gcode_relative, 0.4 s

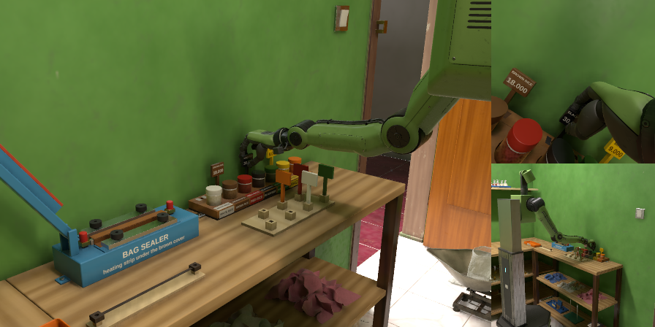R 708 -254 892, 51 -8 -86, 85 -7 51, 9, tips 15 35 125, 24 58 126, 6 59 126, -10 43 56. Base. Camera -103 839 1320, 57 -76 -30, -80 -60 1

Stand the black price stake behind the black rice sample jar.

G91 G1 X0.0 Y0.0 Z0.0 A0.0 B0.0 C0.0 S16.6
M100 (thumb) -0.1 -3.4 0.2
M100 (index) 0.0 5.3 0.3
M100 (middle) 0.0 3.4 0.2
M100 (ring) 0.0 -1.1 1.6
